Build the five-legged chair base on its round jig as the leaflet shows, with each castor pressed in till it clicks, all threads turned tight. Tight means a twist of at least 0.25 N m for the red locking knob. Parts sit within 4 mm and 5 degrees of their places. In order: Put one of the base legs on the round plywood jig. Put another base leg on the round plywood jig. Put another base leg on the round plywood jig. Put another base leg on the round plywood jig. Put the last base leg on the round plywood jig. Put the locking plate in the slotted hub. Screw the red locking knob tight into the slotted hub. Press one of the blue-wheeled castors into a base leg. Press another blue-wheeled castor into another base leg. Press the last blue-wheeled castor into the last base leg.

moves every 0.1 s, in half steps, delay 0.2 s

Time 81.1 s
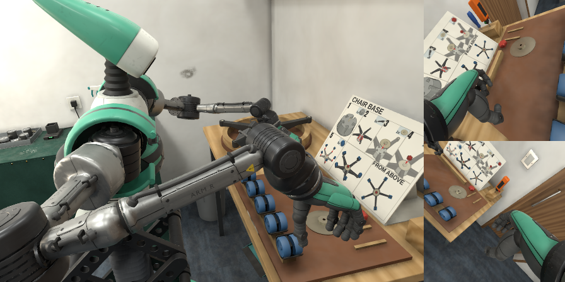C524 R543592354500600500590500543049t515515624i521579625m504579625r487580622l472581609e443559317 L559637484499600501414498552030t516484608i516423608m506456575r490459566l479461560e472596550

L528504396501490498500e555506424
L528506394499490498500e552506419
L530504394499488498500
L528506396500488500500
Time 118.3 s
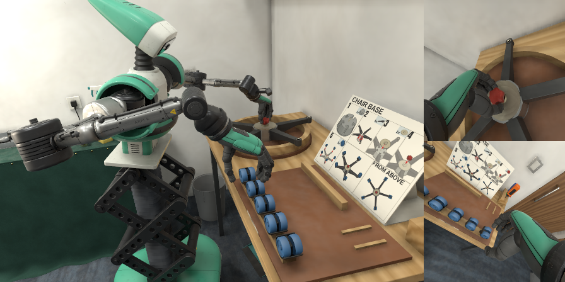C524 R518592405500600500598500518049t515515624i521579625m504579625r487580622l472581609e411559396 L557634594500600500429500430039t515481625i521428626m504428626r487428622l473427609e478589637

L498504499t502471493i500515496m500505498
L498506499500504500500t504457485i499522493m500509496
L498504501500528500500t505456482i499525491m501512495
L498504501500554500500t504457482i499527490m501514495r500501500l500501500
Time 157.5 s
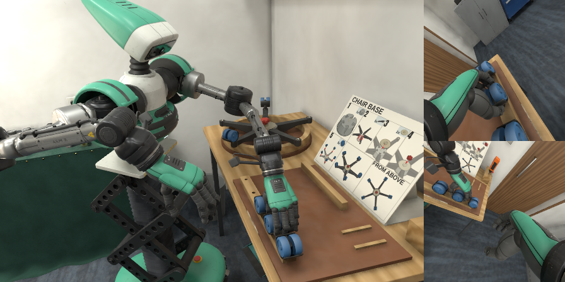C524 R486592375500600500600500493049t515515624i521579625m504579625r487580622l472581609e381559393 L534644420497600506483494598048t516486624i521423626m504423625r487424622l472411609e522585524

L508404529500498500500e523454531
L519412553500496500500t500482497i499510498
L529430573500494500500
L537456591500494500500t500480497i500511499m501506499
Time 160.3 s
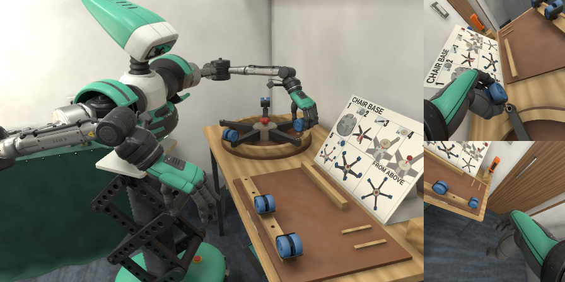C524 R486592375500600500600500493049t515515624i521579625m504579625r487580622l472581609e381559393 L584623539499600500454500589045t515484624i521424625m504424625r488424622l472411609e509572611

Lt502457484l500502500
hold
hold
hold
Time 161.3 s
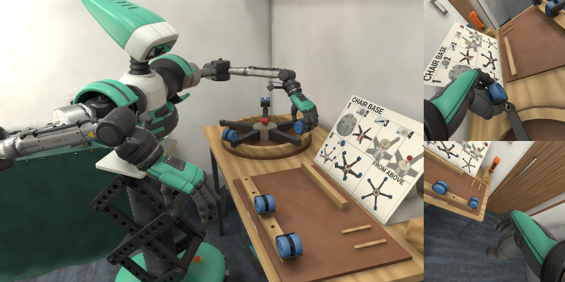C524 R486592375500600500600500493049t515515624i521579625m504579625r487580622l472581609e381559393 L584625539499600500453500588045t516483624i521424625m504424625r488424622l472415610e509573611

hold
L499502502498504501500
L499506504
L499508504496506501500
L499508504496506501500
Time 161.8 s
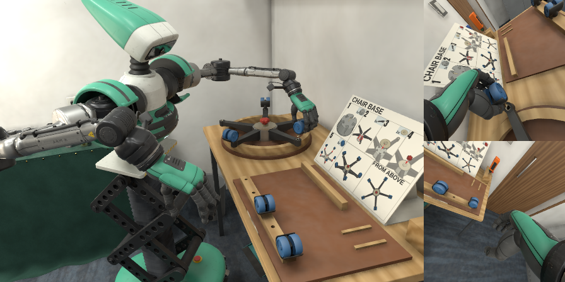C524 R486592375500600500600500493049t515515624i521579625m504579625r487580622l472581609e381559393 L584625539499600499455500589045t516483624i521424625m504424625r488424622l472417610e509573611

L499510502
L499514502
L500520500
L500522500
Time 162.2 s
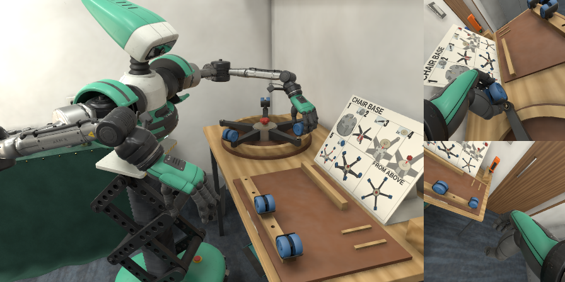C524 R486592375500600500600500493049t515515624i521579625m504579625r487580622l472581609e381559393 L584627540498600497457502590045t516483624i521424625m504424625r488424622l472417610e508574611

L500514500
hold
hold
hold
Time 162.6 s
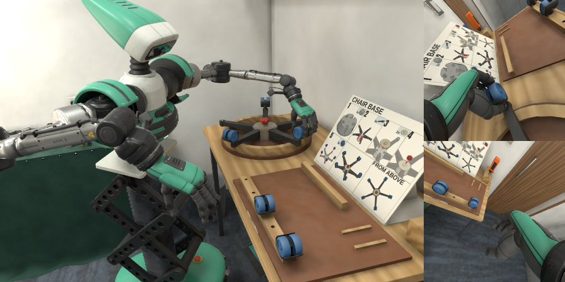C524 R487592375500600500600500493049t515515624i521579625m504579625r487580622l472581609e381559393 L584631540498600497457501590045t516483624i521424625m504424625r488424622l472417610e508575611

L500512500
L500524500
L500530500
L498532501
L498532501
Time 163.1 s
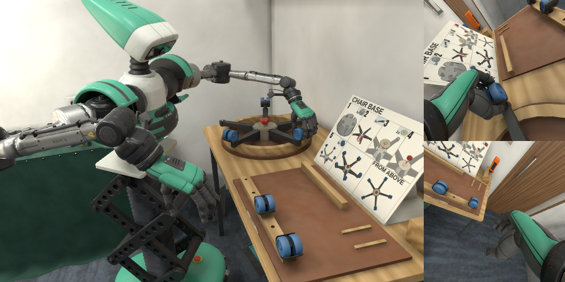C524 R486592375500600500600500493049t515515624i521579625m504579625r487580622l472581609e381559393 L584633540498600497457502590045t516483624i521424625m504424625r488424622l472417610e509575611

L500528500t504456485i500523494r500506499l500501500
L500518500
L500506500501502502500
L498498499501504502500
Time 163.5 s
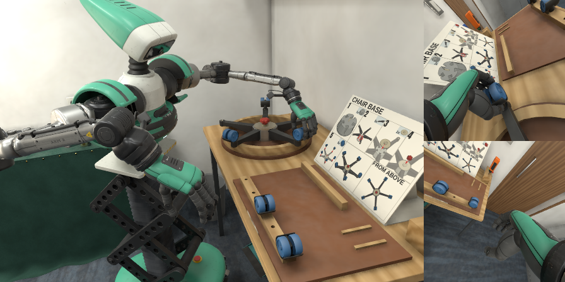C524 R486592375501600500600499493049t515515624i521579625m504579625r487580622l472581609e381559393 L584633540499600497457502590044t516484624i521424625m504424625r487424622l472417610e509576611

L493494498
L490490495500504500500
L490488495500506500500
hold
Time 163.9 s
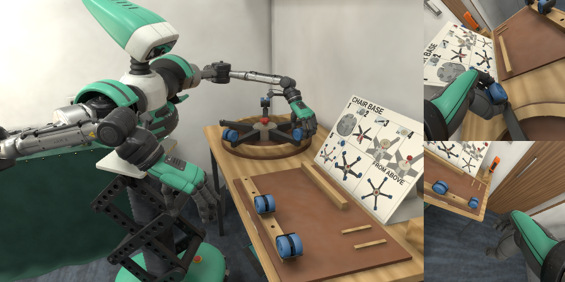C524 R487592375500600500600500493049t515515624i521579625m504579625r487580622l472581609e381559393 L583633539498600497459502591045t516484624i521424625m504424625r487424622l472418610e508575611

L498492499
L499494498500500500500
L499494498
Lt502465490i499518496m500509497r501505499l500501500
L499500498t500488498i500506499m500503499r500502500l500501500
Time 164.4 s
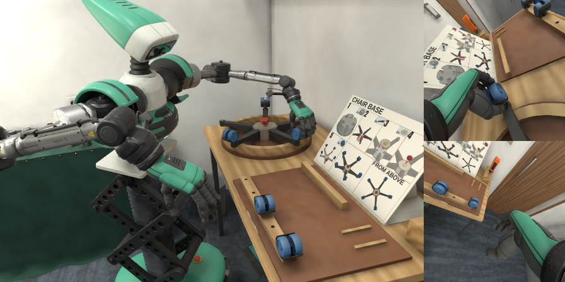C524 R487592375500600500600500493049t515515624i521579625m504579625r487580622l472581609e381559393 L582632539498600497461502592045t516484624i521424625m504424625r487425622l472418610e508575611

L499504498t500501500i500499500m500499500r500499500l500499500
L500506500t500501500i500499500m500498500r500498500l500497500
Lt500501500i500498500m500498500r500498500l500497500
Lt500501500i500498500m500498500r500497500
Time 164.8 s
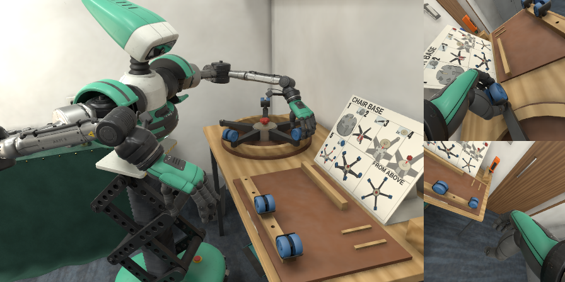C524 R486592375500600500600500493049t515515624i521579625m504579625r487580622l472581609e381559393 L582632539498600497461502592047t516486624i521423625m504424625r487424622l472418610e508575611

Lt500505499i500495500m500495500r500495500l501497500
L500500500t499509499i500490500m500490500r500490500l501493498
Lt499512500i500486500m500485500r500486500l500489496
Lt499508500i500491500m500490500r500490500
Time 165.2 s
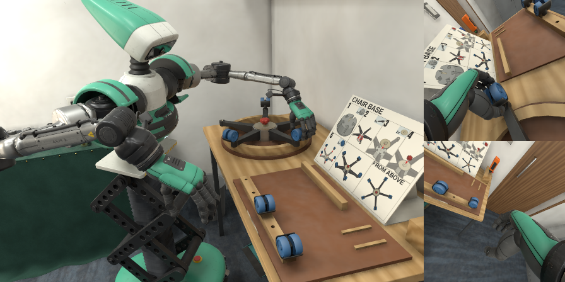C524 R486592375500600500600500493049t515515624i521579625m504579625r487580622l472581609e381559393 L582633539498600497461502592054t516488624i521420625m504420625r487420622l472414610e508575611

Lm500496500l500496499
L498488501l501501501
L498462499t500500501l500502501
L492440486
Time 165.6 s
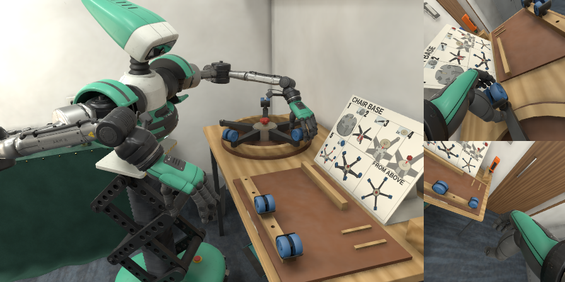C524 R486592375500600500600500493049t515515624i521579625m504579625r487580622l472581609e381559393 L582633539498600497461502592077t515499624i521407626m504407625r487407622l472403606e508575611

L477436457500502500500t500499500l500501500
L463448429502506499500e514486490
L454474411502506501500
L450492404502506501500
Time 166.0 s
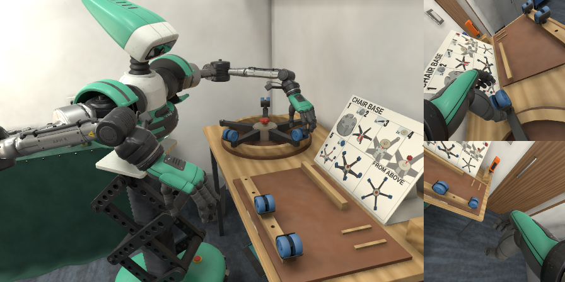C524 R486592375500600500600500493049t515515624i521579625m504579625r487580622l472581609e381559393 L580623535498600497461502592077t515499625i521407626m504408625r487407622l473408608e508573611

L449500402502506499500
L449500402502506499500
L447500403502508499500
L447500403502508499500e536502452
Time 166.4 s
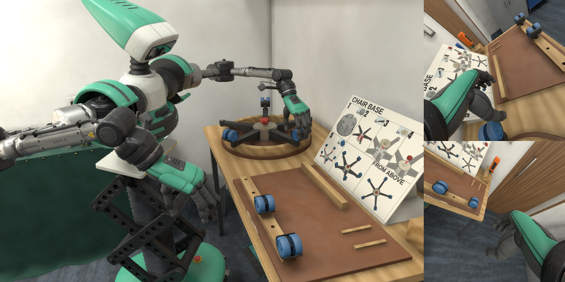C524 R486592375500600500600500493049t515515624i521579625m504579625r487580622l472581609e381559393 L570619516498600499466500594076t515499624i521407626m504408625r487407622l473410609e514573606

L449500402502506499500e536500446
L449498402502506499500e537502440
L449498402502506499500e535506434
L450500404502506499500e533506428
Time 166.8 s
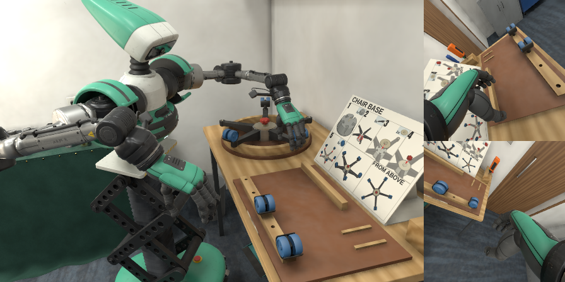C524 R486592375500600500600500493049t515515624i521579625m504579625r487580622l472581609e381559393 L559620495498600501470498595076t515499624i521407626m504408625r487407622l473410609e521574596

L450500404500506500500e530504423
L450500404500506500500e527502419
L449498402502506499500e523500412
L447500403502506499500e517500408
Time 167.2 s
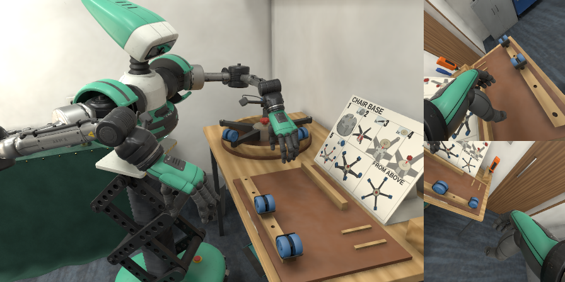C524 R486592375500600500600500493049t515515624i521579625m504579625r487580622l472581609e381558393 L548620475498600503475497597076t515499624i521407626m504408625r487407622l473410609e528575580

L448500405502506499500e511500407
L451510410502506499500e506504411
L458524418500506500500e498512421
L467538437500504500500e494514437
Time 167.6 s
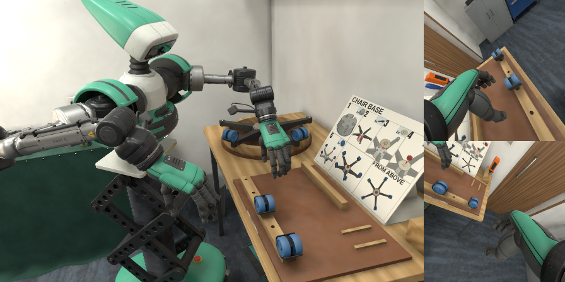C524 R486592375500600500600500493049t515515624i521579625m504579625r487580622l472581609e381558393 L537620455498600505479495598076t515499624i521407626m504408625r487407622l473410609e532575561

L482542466
L492536488
L499522498
L500512500
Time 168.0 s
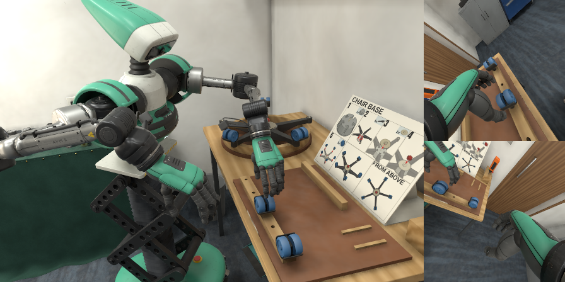C524 R486592375500600500600500493049t515515624i521579625m504579625r487580622l472581609e381559393 L530626442498600506482494598076t515499624i521407626m504408625r487407622l473410609e531578547

hold
hold
hold
L501528504501502502500t500497500i500501500m500502500r500501500l499501500
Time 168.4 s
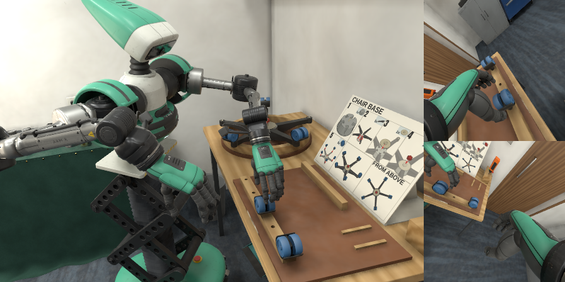C524 R486592375500600500600500493049t515515624i521579625m504579625r487580622l472581609e381559393 L530630441498600506482494598076t515499624i521407626m504408625r487407622l473410609e531580547

L502558506t500494500i500504500m500505500r500504500l499505501
L502574506502502501500t500494500i500504500l499503500
L501564504t500494500i500504500m500505500r500504500l499500499
L499540502t500494500i500505500m500505500r500504500l499497498
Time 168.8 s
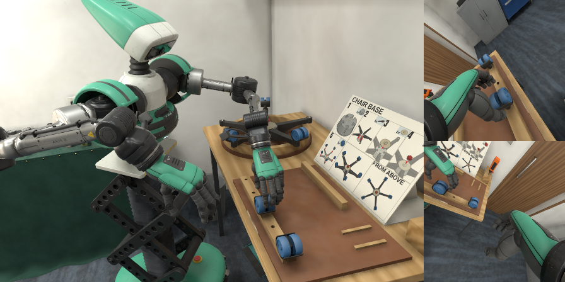C524 R486592375500600500600500493049t515515624i521579625m504579625r487580622l472581609e381559393 L530636442498600506483494598072t515496624i521409625m504410625r487409622l473414610e530582547

Lt500495500m500505500r500504500l499497498
Lt500495500i500505500m500505500r500504500l499493498
Lt500496500i500505500m500505500r500505500l499492498
Lt500496500i500505500m500505500r500505500
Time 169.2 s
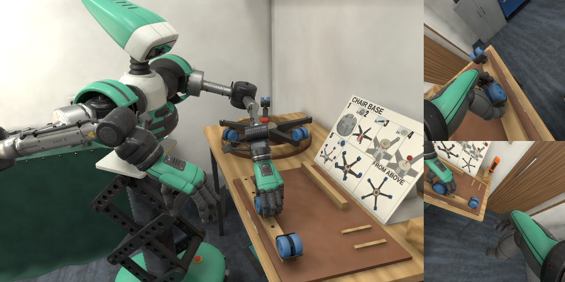C524 R486592375500600500600500493049t515515624i521579625m504579625r487580622l472581609e381559393 L530645442497600507483493598058t515489624i521415625m504416625r487414622l473417611e529587547

Lt500496500i500505500m500505500r500505500
Lt500501500i500505500m500499500r500505500
Lt500493499m500502499r500506500
Lt501475495i500512498m500507498l500501500
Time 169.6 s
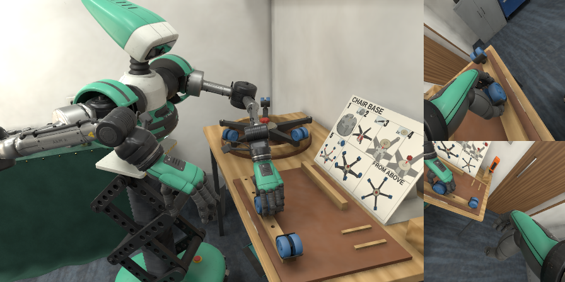C524 R486592375500600500600500493049t515515624i521579625m504579625r487580622l472581609e381559393 L530644442497600507483493598050t515485624i521420626m504421625r487420622l472410609e529587547

Lt503459488i500520496m501512498r501506499l500502501
Lt504457485i499523495m501512497r501507498l500502501
Lt503456484i499525494m501514497r501508498l500503501
L500500500500500500500m500515497l500501500
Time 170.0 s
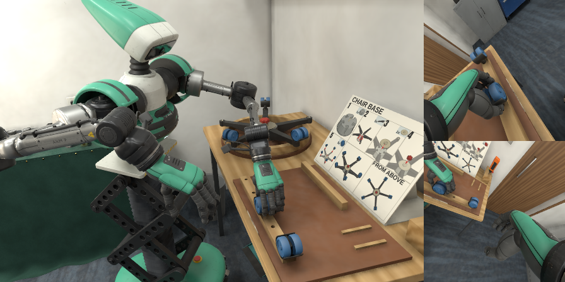C524 R486592375500600500600500493049t515515624i521579625m504579625r487580622l472581609e381559393 L530644442497600507483493598046t516483624i521422625m504422625r487423622l472411609e529587547

L500490500
L500460500
L501426504e511460503
L504400513500496500500
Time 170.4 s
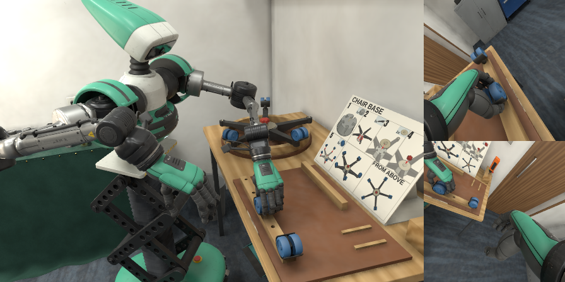C524 R486592375500600500600500493049t515515624i521579625m504579625r487580622l472581609e381559393 L530644442498600506483494598045t517482624i520422625m504422625r488423622l473415610e529587548

L509392524500492500500
L520396540500490500500
L531408556500486500500
L538426574500480500500e503462568
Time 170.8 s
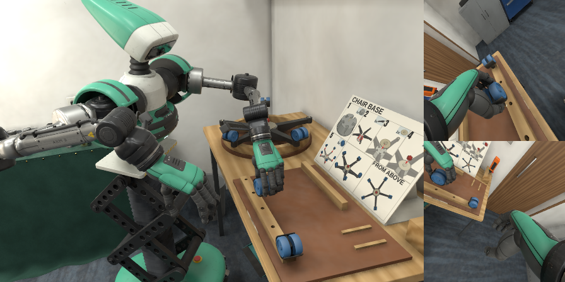C524 R486592375500600500600500493049t515515624i521579625m504579625r487580622l472581609e381559393 L531626445498600506480494598044t517482624i520422625m504423625r488423622l473416611e531578551

L544446589500476500500t500457483m501513496
L551466598499474498500
L554484601499472498500
L554492603502472499500
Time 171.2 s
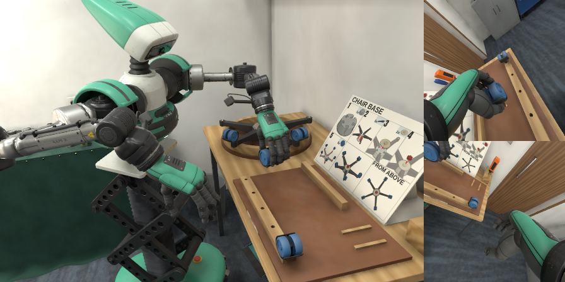C524 R486592375500600500600500493049t515515624i521579625m504579625r487580622l472581609e381558393 L539610459498600505468495594044t517482624i520422625m504423625r488423622l473416611e532571564

L554498603502472499500e474492584
L552500602499472498500e469492580
L552498602499472498500e464496577
L554496601499472498500e460496572
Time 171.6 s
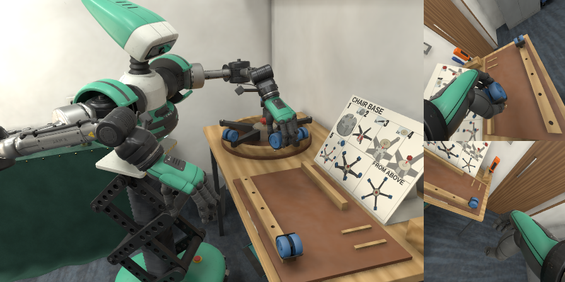C524 R487592375500600500600500493049t515515624i521579625m504579625r487580622l472581609e381559393 L550608480498600504449495586044t517481624i520422625m504423625r487423622l473416611e528570583

L554500603500472500500e459496566
L554500603500474500500e459494560
L552500602499474498500
L552498602499472498500t499457483i501525494m500512497
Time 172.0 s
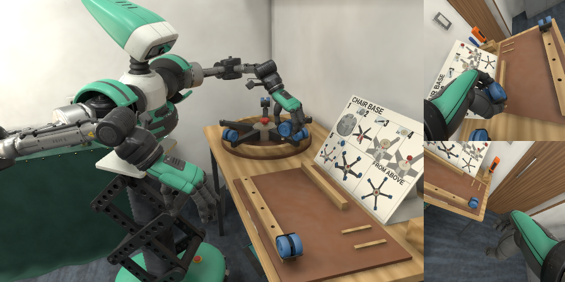C524 R486592375500600500600500493049t515515624i521579625m504579625r487580622l472581609e381558393 L562608502499600503433497574044t517481624i520422625m504423625r487423622l473416611e520569599

L554496601499472498500
L554498601500472500500
L552500602500472500500
L552500602499472498500
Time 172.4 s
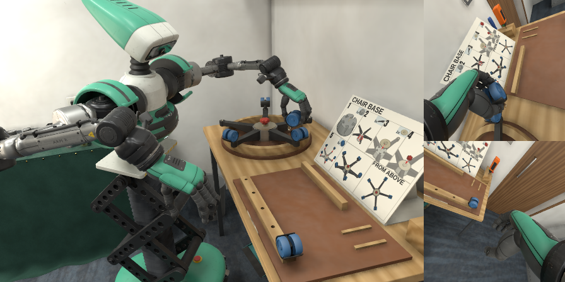C524 R486592375500600500600500493049t515515624i521579625m504579625r487580622l472581609e381559393 L573608523499600502419498559044t515481624i521422625m504423625r488422622l473415610e511568609

L554498601499472498500
L554498601499472498500
L552498602498472499500
L552498602498472499500
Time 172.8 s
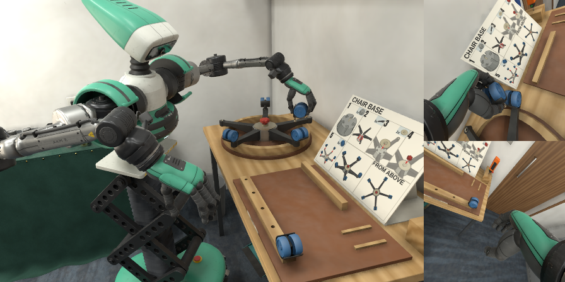C524 R486592375500600500600500493049t515515624i521579625m504579625r487580622l472581609e381559393 L585608544499600501409499541044t515481624i521422625m504423625r488422622l473415610e504568615

L554498603500472500500e495494504
L554500601500472500500e500492500
L551498600499472498500
L551500600499474498500t502458484m500513497r500508498l500497499
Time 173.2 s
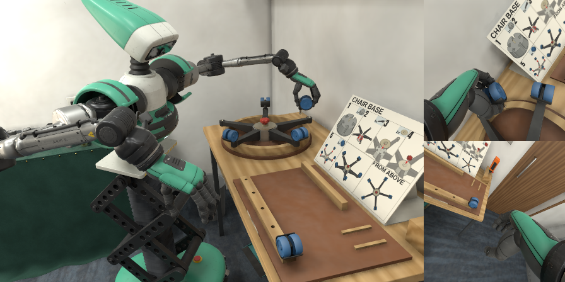C524 R486592375500600500600500493049t515515624i521579625m504579625r487580622l472581609e381559393 L597608565499600500402499522044t515481624i521422625m504423625r488422622l473415610e502567617

L553502599499474498500
L552512595499474498500
L546526589500474500500
L537548572500478500500
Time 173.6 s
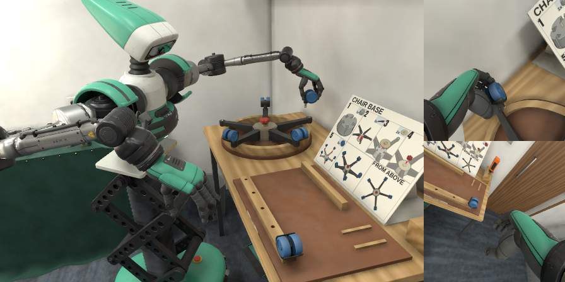C524 R486592375500600500600500493049t515515624i521579625m504579625r487580622l472581609e381559393 L608608587500600498400500503044t515481624i521422625m504423625r487422622l473415610e504567616

L529562552499486498500
L517562529501492498500
L507548510
L502530499
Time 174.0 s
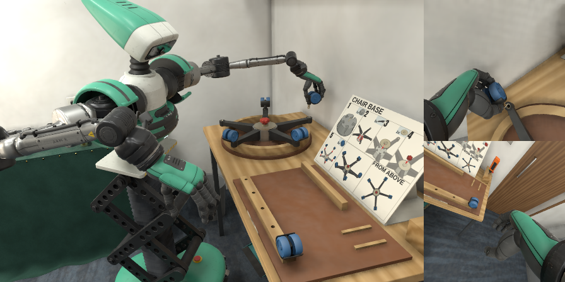C524 R487592375500600500600500493049t515515624i521579625m504579625r487580622l472581609e381559393 L616617602500600497401499487044t515481624i521422625m504423625r487422622l473415610e508569612

L499514498
Lt503457483
hold
hold
